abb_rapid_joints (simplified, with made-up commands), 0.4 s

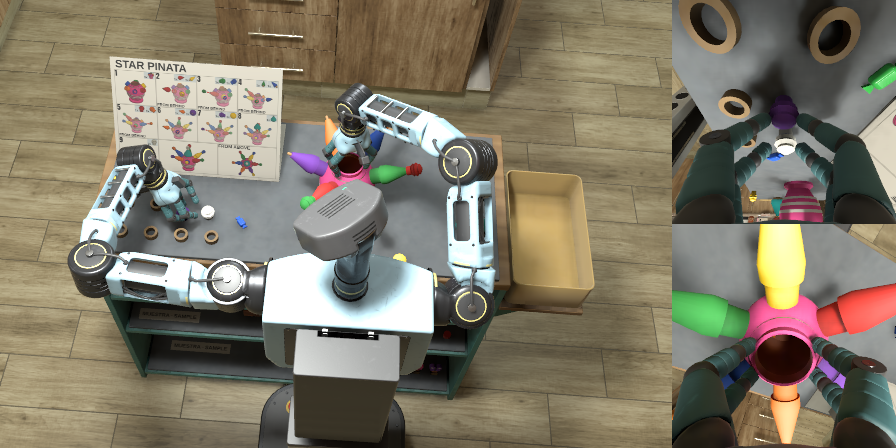R joints 129 1 -127 76 -41 72 120, 487 13 1032, 1 0 -100, -41 91 0, 54, tips 19 -35 131, 19 35 131, -19 35 131, -19 -35 131. L joints 104 92 -112 101 -68 77 9, 400 403 915, 3 -40 -91, 100 7 0, 25, tips 18 20 132, 19 -21 132, -19 -22 131, -19 21 131. Torso joints 676. Base. Camera -635 45 2566, 53 -1 -85, 5 -100 4
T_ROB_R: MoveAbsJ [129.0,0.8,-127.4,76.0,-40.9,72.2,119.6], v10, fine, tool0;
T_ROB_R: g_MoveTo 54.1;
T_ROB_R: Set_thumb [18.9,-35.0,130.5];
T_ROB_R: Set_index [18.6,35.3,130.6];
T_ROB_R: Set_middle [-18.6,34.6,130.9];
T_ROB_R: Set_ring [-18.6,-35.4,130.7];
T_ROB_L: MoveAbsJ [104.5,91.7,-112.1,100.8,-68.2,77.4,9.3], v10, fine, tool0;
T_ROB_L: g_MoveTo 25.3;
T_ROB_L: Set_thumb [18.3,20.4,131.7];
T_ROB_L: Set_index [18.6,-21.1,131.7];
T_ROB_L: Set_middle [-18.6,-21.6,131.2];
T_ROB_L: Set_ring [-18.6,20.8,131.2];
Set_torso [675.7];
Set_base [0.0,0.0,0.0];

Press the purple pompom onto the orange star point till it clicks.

T_ROB_R: MoveAbsJ [128.7,0.8,-127.4,75.9,-40.9,72.3,119.3], v10, fine, tool0;
T_ROB_R: g_MoveTo 39.2;
T_ROB_R: Set_thumb [18.5,-23.1,129.0];
T_ROB_R: Set_index [18.6,17.2,127.6];
T_ROB_R: Set_middle [-18.6,16.6,127.9];
T_ROB_R: Set_ring [-18.6,-16.4,127.7];
T_ROB_L: MoveAbsJ [104.9,91.8,-111.5,100.9,-68.1,78.4,9.7], v10, fine, tool0;
T_ROB_L: g_MoveTo 6.9;
T_ROB_L: Set_thumb [18.3,15.0,129.7];
T_ROB_L: Set_index [18.6,-14.0,129.2];
T_ROB_L: Set_middle [-18.6,-15.4,129.4];
T_ROB_L: Set_ring [-18.6,12.5,129.1];
Set_base [0.0,-0.1,0.0];
